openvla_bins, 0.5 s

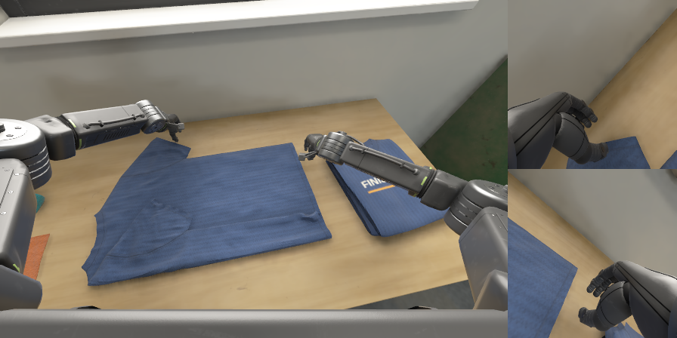R 191 -54 741, 0 47 88, -5 -88 47, 26, tips 13 23 103, 17 60 105, 3 63 105, -10 64 102, -23 66 92. L -279 -125 774, 0 55 84, 4 84 -55, 33, tips 13 -17 104, 18 -63 105, 3 -63 105, -10 -65 102, -23 -67 92. Base. Head 0 54. Camera 1429, 0 -58 -82

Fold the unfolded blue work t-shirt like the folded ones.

98 105 152 109 118 111 113 128 125 129 128 129 128 128 128 128 128 128 128 128 128 128 82 129 142 123 117 112 114 128 134 129 128 125 128 128 126 128 128 128 128 128 128 128 128 128 128 128 128
